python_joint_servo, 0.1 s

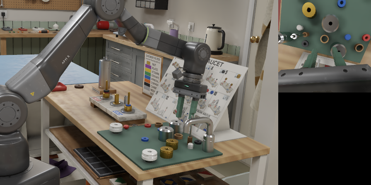R joints 26 52 56 -3 82 -18, 566 -336 85, -17 2 -99, 14 99 0, 41. Torso joints 391. Base. Camera -631 -896 495, 82 52 -25, 55 -84 6
arm.servo_j([0.459, 0.900, 0.971, -0.053, 1.430, -0.308])
arm.gripper.move(0.041)
torso.move(0.391)
base.move(0.000, 0.000, 0.000)

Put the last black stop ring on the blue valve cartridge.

arm.servo_j([0.530, 0.960, 0.925, -0.071, 1.419, -0.383])
